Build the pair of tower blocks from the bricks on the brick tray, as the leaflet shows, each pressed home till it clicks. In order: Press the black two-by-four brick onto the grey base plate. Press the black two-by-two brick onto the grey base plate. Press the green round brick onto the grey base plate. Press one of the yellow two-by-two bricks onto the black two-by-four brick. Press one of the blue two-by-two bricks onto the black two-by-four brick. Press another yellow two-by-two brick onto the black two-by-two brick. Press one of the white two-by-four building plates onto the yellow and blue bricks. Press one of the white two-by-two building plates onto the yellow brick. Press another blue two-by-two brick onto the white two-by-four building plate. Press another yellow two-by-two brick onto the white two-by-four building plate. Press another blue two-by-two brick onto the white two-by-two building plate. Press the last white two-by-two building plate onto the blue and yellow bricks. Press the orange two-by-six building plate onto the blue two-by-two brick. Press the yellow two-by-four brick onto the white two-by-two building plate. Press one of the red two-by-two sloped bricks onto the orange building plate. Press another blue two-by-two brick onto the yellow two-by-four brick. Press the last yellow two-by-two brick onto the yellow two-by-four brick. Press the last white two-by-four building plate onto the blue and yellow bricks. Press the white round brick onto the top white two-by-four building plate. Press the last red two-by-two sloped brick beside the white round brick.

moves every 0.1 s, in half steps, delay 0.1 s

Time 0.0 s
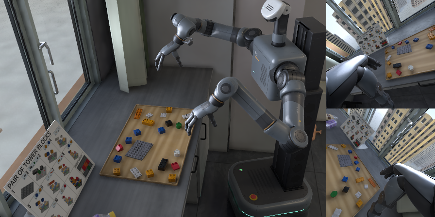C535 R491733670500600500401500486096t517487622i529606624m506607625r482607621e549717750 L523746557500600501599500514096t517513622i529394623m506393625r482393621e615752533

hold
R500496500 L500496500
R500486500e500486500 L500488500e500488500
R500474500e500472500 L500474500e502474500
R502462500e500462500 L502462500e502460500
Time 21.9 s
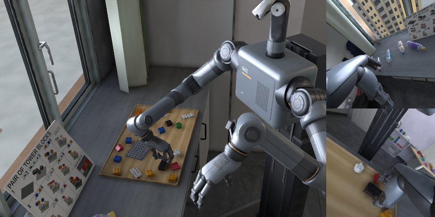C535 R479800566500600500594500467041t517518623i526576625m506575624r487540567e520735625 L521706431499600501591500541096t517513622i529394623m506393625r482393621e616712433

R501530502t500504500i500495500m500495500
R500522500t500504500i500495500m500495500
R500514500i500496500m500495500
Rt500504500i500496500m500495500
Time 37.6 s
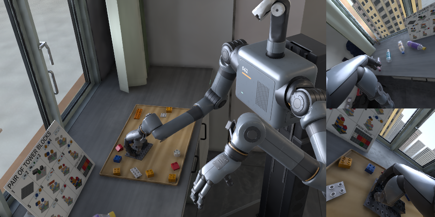C535 R443803586498600500410498543025t516527623i525568625m506568624r487542557e546751617 L521706431499600501591500541096t517513622i529394623m506393625r482393621e616712433

hold
hold
R501500502
R501496502
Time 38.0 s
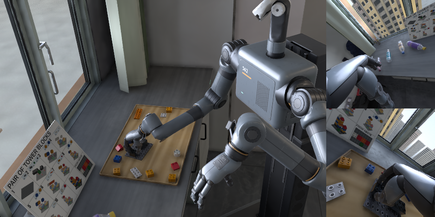C535 R443802586498600500410498543025t516526623i525568625m506568624r487542557e546751617 L521706431499600501591500541096t517513622i529394623m506393625r482393621e616712433

R504494495501500502500
R506494488501498502500
R505498489
R499504498
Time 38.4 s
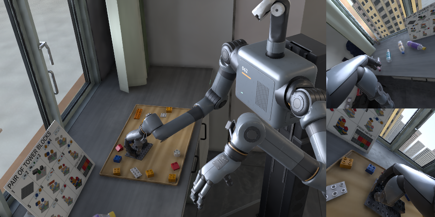C535 R444802585497600500410497543025t516526623i525568625m506568624r487542557e547751617 L521706431499600501591500541096t517513622i529394623m506393625r482393621e616712433

R495508503t506532487m500483493r500501499
R495506506
R496504505
R500504503
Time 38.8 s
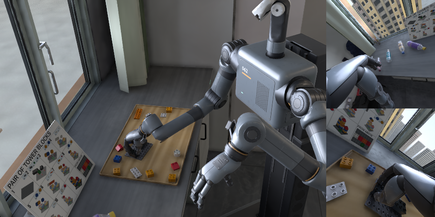C535 R443803586497600500410497543025t517526623i525568625m506568624r486543556e546751617 L521706431499600501591500541096t517513622i529394623m506393625r482393621e616712433

hold
hold
R501500502
R501494502
R502492499500498500500
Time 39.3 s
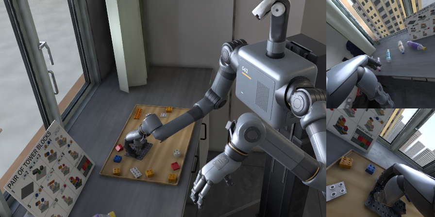C535 R443802586497600500410497543025t517526623i525568625m506568624r486543556e546751617 L521706431499600501591500541096t517513622i529394623m506393625r482393621e616712433

R502494496500496503500
R502500499
R500504503
R496508505
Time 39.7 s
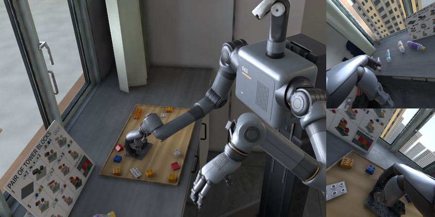C535 R443802586496600500409496541025t517526623i525568625m506568624r486543556e547751618 L521706431499600501591500541096t517513622i529394623m506393625r482393621e616712433

R496508505
R498504504
hold
hold
Rt503532488m500484493
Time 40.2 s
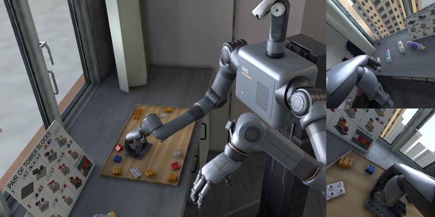C535 R443803586496600500409496541025t517526623i525568625m506568624r486543556e547751618 L521706431499600501591500541096t517513622i529394623m506393625r482393621e616712433

R500504500
R500508500
R500514500
R500522500
R501526502
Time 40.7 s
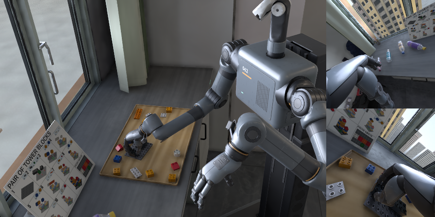C535 R443804586496600500409496541025t517526623i525568625m506568624r486543556e547751618 L521706431499600501591500541096t517513622i529394623m506393625r482393621e616712433

R503524500
hold
Rt504533487m500485494
R501522502
R501520502t503525491i499487496m500488496
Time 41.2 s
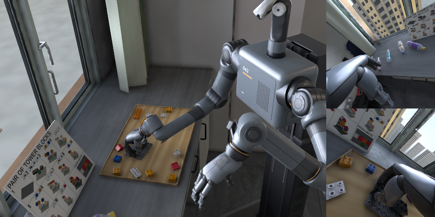C535 R443804586495600500409495541025t516526623i525568625m506568624r486543556e547751618 L522706431499600501591501541096t517513622i529394623m506393625r482393621e616712433

R501514502t501509498i500495499m500496499
R500506500t500499500i500501500m500501500
R500502500t500499500i500501500e497498507
R500498500t500499500i500501500m500501500
R502494499t500498500i500502500m500502500
